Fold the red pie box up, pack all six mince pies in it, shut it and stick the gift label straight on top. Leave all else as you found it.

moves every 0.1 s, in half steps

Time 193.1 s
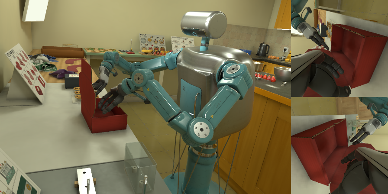C518 R438585517437574475541504409072t515488623i515606624m506543575e488572608 L462585464440574470541497409034t515478624i522429625m504429625e552585428

R504490545t500508501i500497501 L515462488
R507482589t500513502i500492502 L528422477
R503484603499504496500t500515501i500489502 L534402471
R499494590499508492500t500511500i500486501 L531408469t500503500i499496500m500496500
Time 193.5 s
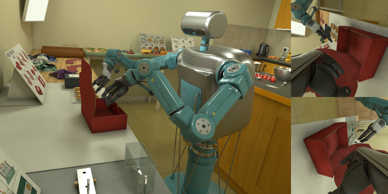C518 R439582532438574476540503408057t515499625i515598626m506544574e493569619 L467572460439574470541497409034t515478624i522429625m504429625e551579424

R493502562500516483500t500503501i500494501 L520414467497500503500t500506500i499494500m500494500
R491506539499524475500t501517500i501481500m500500497 L507420472495500508500
R489510528500528470500t500501500i500499500m499500500 L497436475490502519500i500497500
R488512526501528472500i500501499m500500501 L492452477484502527500
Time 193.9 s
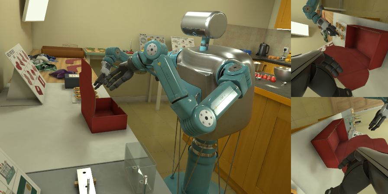C518 R437584542447584484525498403036t516512625i516582626m506544573e495567624 L469555454434568468540496409045t515483624i521423625m504423625e549570420

R488512526499528473500i499506499 L484460480481502530500
R486514526499530473500 L480462480481504530500e508504497
R486516526501530472500 L476462481481504530500
R485518524501528472500 L475462479482502532500
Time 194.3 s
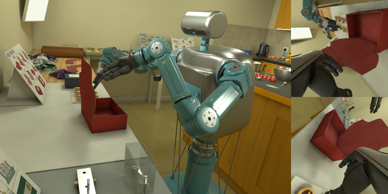C518 R435587547461592492506494400046t515505625i515588626m506544575e495566624 L466547450422550462540492408045t515483624i521423625m504423625e551570419

R486518526499528473500 L475464479482502532500
R486518526499528473500 L474464480482504532500
R484516527499528473500 L474464480482504532500
R484516527501528472500 L473464478482502532500
